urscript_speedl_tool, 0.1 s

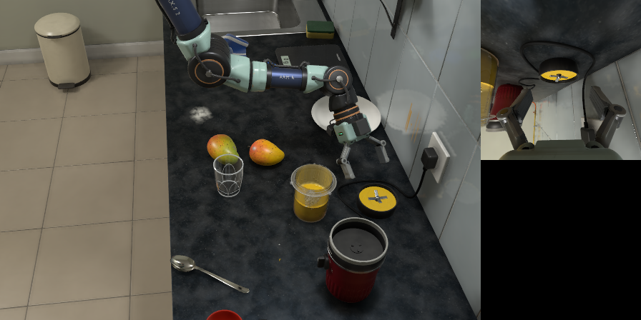R 314 931 962, 36 72 -59, 85 -1 52, 96. Camera 1004, 0 68 73, 100 0 0

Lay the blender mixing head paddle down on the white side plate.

speedl(in_tool([0.035, -0.003, 0.035, 0.00, 0.00, 0.00]), a=5)
rq_move(0)
